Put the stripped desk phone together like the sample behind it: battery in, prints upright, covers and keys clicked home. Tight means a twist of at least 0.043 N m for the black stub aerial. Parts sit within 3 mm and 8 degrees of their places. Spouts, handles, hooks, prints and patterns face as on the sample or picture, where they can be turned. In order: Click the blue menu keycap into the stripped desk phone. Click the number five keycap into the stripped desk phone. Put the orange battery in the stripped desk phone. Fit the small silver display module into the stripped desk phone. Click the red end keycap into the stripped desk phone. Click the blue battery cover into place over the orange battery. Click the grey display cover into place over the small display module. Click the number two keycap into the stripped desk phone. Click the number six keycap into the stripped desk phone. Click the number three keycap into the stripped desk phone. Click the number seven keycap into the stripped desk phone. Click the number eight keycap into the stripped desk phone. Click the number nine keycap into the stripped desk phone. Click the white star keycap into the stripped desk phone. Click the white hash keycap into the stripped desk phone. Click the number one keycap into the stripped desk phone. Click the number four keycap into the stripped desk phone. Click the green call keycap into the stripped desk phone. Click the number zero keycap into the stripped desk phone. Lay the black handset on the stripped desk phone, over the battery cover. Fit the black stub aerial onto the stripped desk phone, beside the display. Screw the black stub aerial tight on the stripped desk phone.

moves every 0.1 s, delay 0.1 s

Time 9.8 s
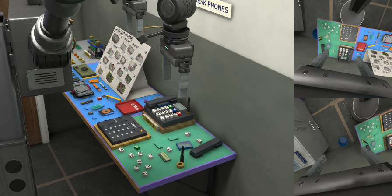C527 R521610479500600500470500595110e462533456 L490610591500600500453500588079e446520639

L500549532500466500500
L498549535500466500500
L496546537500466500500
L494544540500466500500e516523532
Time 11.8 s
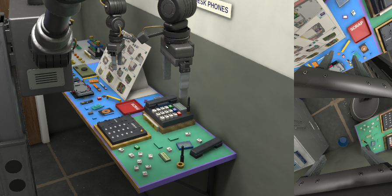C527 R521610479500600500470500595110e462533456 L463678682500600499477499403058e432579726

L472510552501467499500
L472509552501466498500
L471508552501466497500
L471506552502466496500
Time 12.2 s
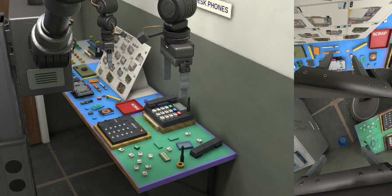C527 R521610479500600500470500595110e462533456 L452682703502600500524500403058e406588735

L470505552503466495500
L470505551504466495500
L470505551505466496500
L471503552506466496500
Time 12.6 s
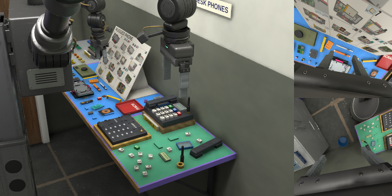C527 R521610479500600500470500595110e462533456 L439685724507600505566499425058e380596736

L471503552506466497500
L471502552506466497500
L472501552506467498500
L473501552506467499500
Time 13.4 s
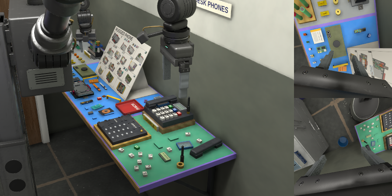C527 R521610479500600500470500595110e462533456 L415687765498597523599500511058e362602732

L496499513501490500500
L499499506501496500500
hold
hold
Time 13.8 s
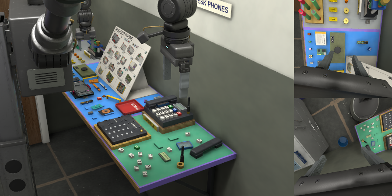C527 R521610479500600500470500595110e462533456 L412687771493597523596500529058e365601733

hold
L500500500500500500500
R500501499
R498502496501499500500
R496505492
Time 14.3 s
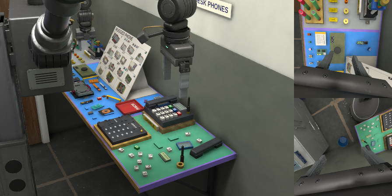C527 R521610479500600500470500595110e462533456 L413687771493597524596500529058e365601733

R495509487502498499500
R493513484503497499500e489512484
R491518482504496499500e487515481
R489522482504494499500e486519479
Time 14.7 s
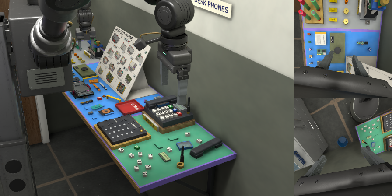C527 R519614475501600503467497594110e459536451 L413687771493597524596500529058e365601733

R487528482505493499500e486525475
R486533485507491499500e486530474
R486538489508489499500e488535473
R486543494508487499500e490540474
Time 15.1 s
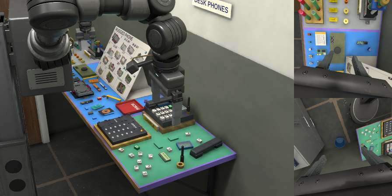C527 R514625468501599511458491590110e454546442 L413687771493597523596500529058e365601733

R486549501508485499500e493545475
R487552511509482498500e497549478
R488553521510479497500e502552481
R490553530510476496500e508555485
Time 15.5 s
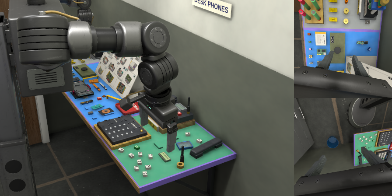C527 R508644468500597523440481578110e451564431 L413687771493597524596500529058e365601733

R491551539510474496500e516555491
R492548547510471495500e523552498
R493543554510468493500e528549502 L501500500
R493538559510466491500e533545508
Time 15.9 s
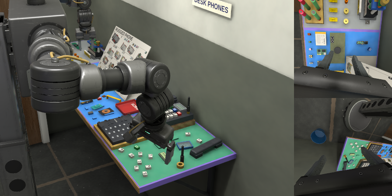C527 R504665483494593536415476547110e457586427 L412687771493597524596500529058e365601733

R492531562509464490500e539541512
R490526561507463489500e543534518
R490520558506461488500e547524524
R491515554505460487500e548515528
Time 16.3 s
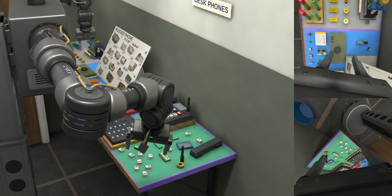C527 R501679507486589543401486497110e472603432 L413687771493597524596500529058e365601733

R489512547503460486500e547508531
R490509539502461486500e545500533
R490506531500462486500e543491534
R493504522498463486500e540484535
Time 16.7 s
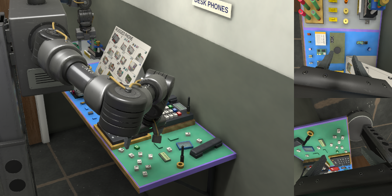C527 R497684527480590538417505444110e491607445 L413687771493597524596500529058e365600733

R495502514497465486500e536479536
R498500508496467487500e531475533
R500499501495469488500e525473532
R503498496494472489500e521470531
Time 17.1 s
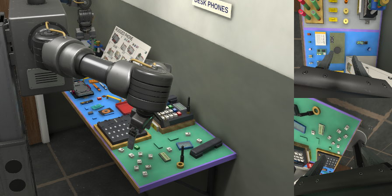C527 R494685534482595524457515411110e505599459 L413687771493597524596500529058e365601733

R505497493494475489500e516470527
R506496491493478490500e514471525
R507495489493481492500e510473523
R508495489493484493500e508476520
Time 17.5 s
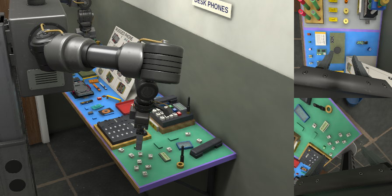C527 R496684532491599511494511401110e512587471 L413687771493597524596500529058e365601733

R507496490494487495500e505480515
R506495491496489496500e502484512
R504496493497493497500e501488508
R503498496498496498500
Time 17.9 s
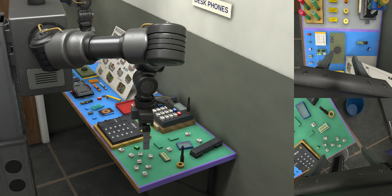C527 R499682528498600502515502401110e514579477 L413687771493597524596500529058e365601733

R501499498
hold
hold
R500509500500500500460e502512499 L502501505498496499470
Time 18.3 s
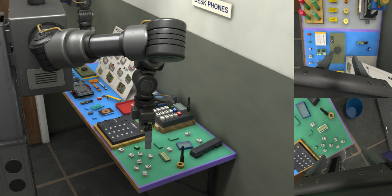C527 R500682526500600500519500402110e515577479 L413687771493597524596500529058e365601733

R500519500500500499460e504527497 L505504511495491499500
R500532500500500499460e504546493 L511509518491484497500
R501541500500500500460e503555493 L518512524489478495500
R501549500500500500460e501553496 L522515527488474493500
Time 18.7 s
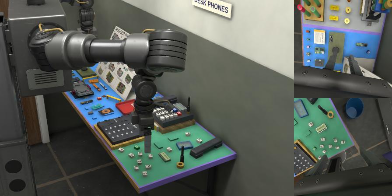C527 R500688527501600500519500402093e516587477 L415688775493598516592500540030e372599735

R500550500500500500460 L524517528488472492500
R499544500500500499464 L525519527489471490500
R499534500 L526520527490470488500e565532493
R500522500 L528521525492471487500e557545487
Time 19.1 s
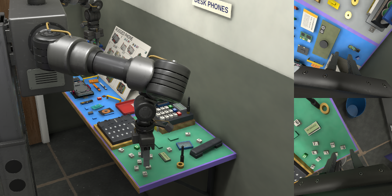C527 R500709527500600500519500402029e516608478 L425697788504600496566500575028e403605736

R500513500 L530520522493471487500e541555483
L529520516495472489500e519550485
L526521512496472491500e502535490
L524520509499474494500e498519495
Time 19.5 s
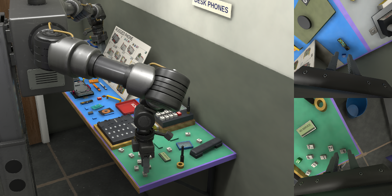C527 R500714527501600500519500402029e516611478 L436704795520598492537500593028e415621731

L522517505500478497500e501511496
R500500499 L519513500501486498500e505507497
L515510497501492499500e506505497
L509507496e504501499
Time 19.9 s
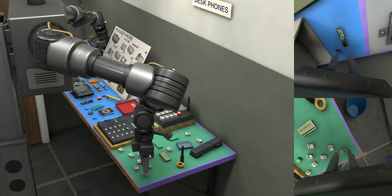C527 R500714527501600500519500402029e516611478 L445711796527596497508500600028e415628729

L505504496
L501502498
hold
L500500500
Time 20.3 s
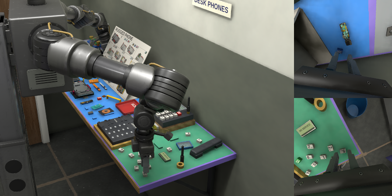C527 R500714527501600500519500402029e516611478 L448714795528596499505500600028e417627729

hold
hold
L503504495
L506509490
L505510490
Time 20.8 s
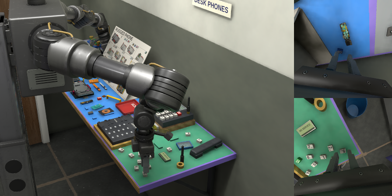C527 R500714527501600500519500402029e516611478 L448714794528596499505500600028e417627729

L502509495
L500509499
L500509499
L500506500
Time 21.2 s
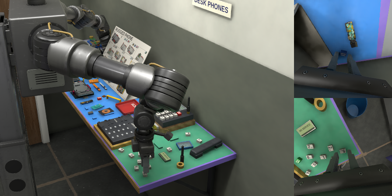C527 R500714527501600500519500402029e516611478 L449719792527596499505500600028e417630727

L500503500500500500472
L500501500
hold
hold
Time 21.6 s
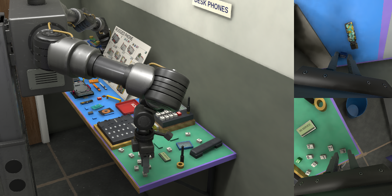C527 R500714527501600500519500402029e516611478 L449720792527596499505500600021e418631727

hold
L499496501
L498491503
R500500500 L495487507
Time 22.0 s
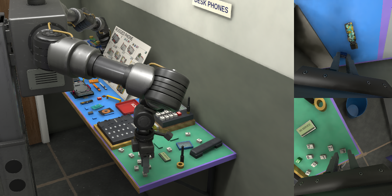C527 R500714527501600500519500402029e516611478 L449719792527596499505500600019e418631727

L490486510
L480486508500499500500e485483510
L469486502e468467518
L457484491e444457523
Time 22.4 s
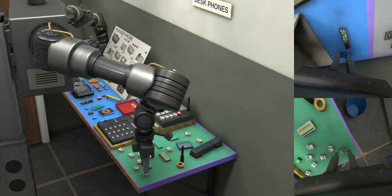C527 R500714527501600500519500402029e516611478 L442713795528596499504500600019e411623731

L448482481
L449481470499501500500
L454483461
L464486451
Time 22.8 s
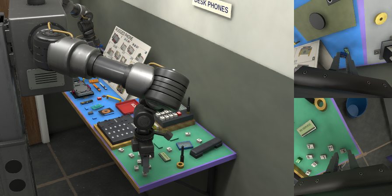C527 R500714527501600500519500402029e516611478 L422707784528596499504500600019e378606736

L475490440
L488493430499501500500
L500496423499503500500
L511498422499507500500
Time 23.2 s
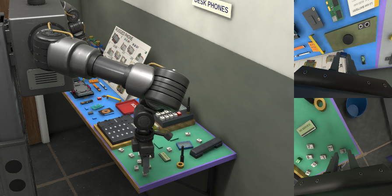C527 R500714527501600500519500402029e516611478 L416703762527596499506499600019e361598732

L519500423499513500500
L524501423499521500500
L527501425499529500500
L529501426499535500500
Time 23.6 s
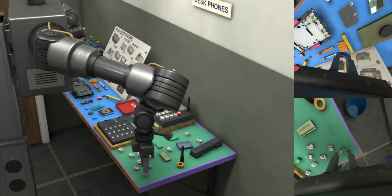C527 R500714527501600500519500402029e516611478 L424703731526596493528499596019e357595730

L530501426499540500500
L530501428499541500500
L531501429499541500500
L532501428500541500500
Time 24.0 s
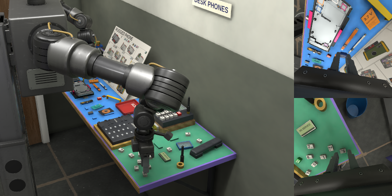C527 R500714527501600500519500402029e516611478 L436703701519596480574500567019e371603734

L532501429500541500500e581529499
L532500429500541500500
L531500430500541501500
L531500428500541501500e601520468
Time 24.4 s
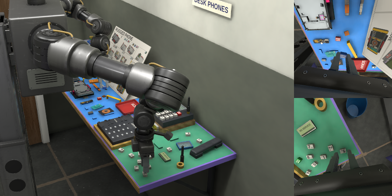C527 R500714527501600500519500402029e516611478 L449703673505596473599500515019e402615735

L531500428500541500500e601514455
L531500427500541500500e597510443
L530501427500541500500e592500432
L529501426500540500500e585493422
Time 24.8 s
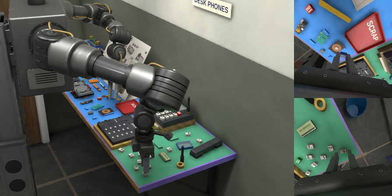C527 R500714527501600500519500402029e516611478 L462704644488596475591500458019e443622718

L528501426500537500500e572489417
L526502427500533500500e557491415
L524502430499526499500e545487416
L520504438499518499500e531488426
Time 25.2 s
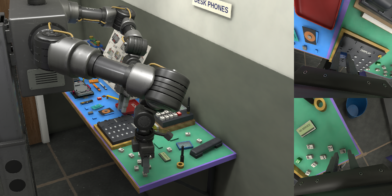C527 R500714527501600500519500402029e516611478 L474705614477596484559501419019e474619685

L515506450500510499500e518495442
L510508465500504499500e509503459
L505509481
L502507493499500500500
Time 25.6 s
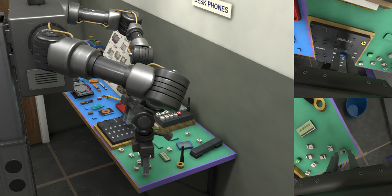C527 R500714526501600500519500402029e516611478 L480707596476596487548501412019e483616660

L500504499
hold
hold
L500504500
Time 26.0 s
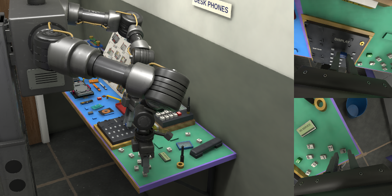C527 R500714527501600500519500402029e516611478 L480709595476596487548500412019e483618658

L500507500
L500508501
L500507501
L500507500
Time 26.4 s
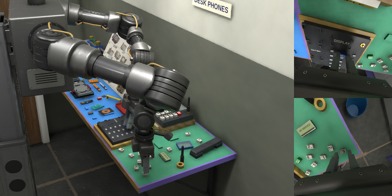C527 R500714527501600500519500402029e516611478 L480711595476596487548500412019e483619658

L499506500
L500507500
L500510500
hold
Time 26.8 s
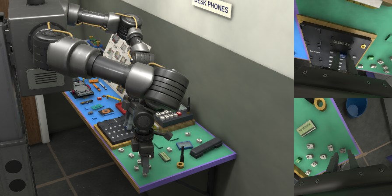C527 R500714527501600500519500402029e516611478 L480713595476596486548500412019e482620657

hold
L500505500
L500502500
hold
hold
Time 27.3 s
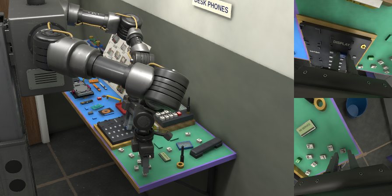C527 R500714527501600500519500402029e516611478 L480713595476596487548500412019e482620657

hold
L500500500
hold
hold
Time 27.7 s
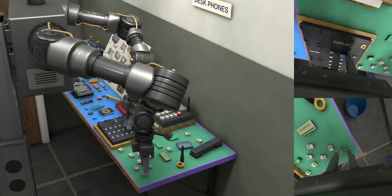C527 R500714527501600500519500402029e516611478 L480713595476596487548500412019e482620657

hold
R499507500 L500500500500500500510
R499514500500500501500 L500500500500500500505
R500516500
